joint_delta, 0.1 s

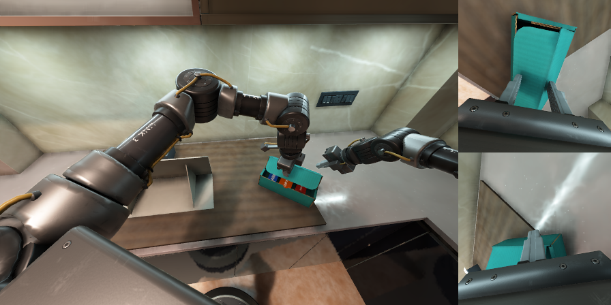R joints 95 25 -117 67 -35 16 -21, 728 -173 107, 34 42 -84, -19 -85 -50, 0. L joints 102 1 -102 85 -67 -6 71, 595 -36 169, 34 -17 -92, 91 -21 37, 50. Torso joints 775. Base. Head 22 42. Camera 128 31 618, 69 28 -67, 37 -93 0

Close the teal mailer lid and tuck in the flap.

R462420509426512473514501 L499500499498502499498499 B500500500
